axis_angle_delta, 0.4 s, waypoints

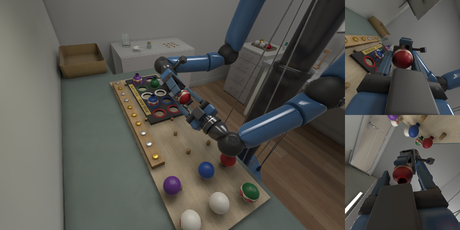R 474 -181 184, 33 94 -9, -69 17 -71, 75. L 475 -175 183, -7 -98 17, -68 17 71, 53. Base. Camera 836 130 511, -53 -53 -66, -74 67 7

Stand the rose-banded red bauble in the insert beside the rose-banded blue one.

right position: -0.1 0.1 0.1; rotation: -0.64 -0.37 -0.68 0.2
left position: 0.0 0.0 0.0; rotation: 0.89 -0.46 0.01 0.2; gripper: 4.7
base: 0.0 0.0 0.0
